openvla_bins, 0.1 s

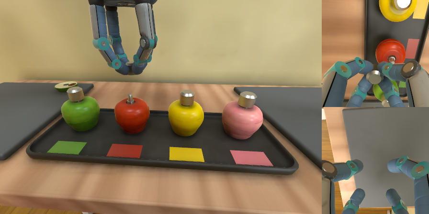R 284 -54 150, 0 87 49, 75 -33 57, 45, tips 0 -29 123, 29 0 123, 0 29 123, -29 0 123. L -44 -63 211, 1 87 50, 70 35 -63, 12, tips 0 13 122, 13 0 122, 0 -13 123, -12 0 122. Base. Head -2 30. Camera 155, 0 -87 -50

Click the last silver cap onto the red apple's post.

128 128 128 128 128 128 91 128 128 128 128 128 128 128 128 128 128 128 128 125 131 123 128 127 127 1 128 128 128 128 128 128 128 128 128 128 128 128 128 128 128 128 128
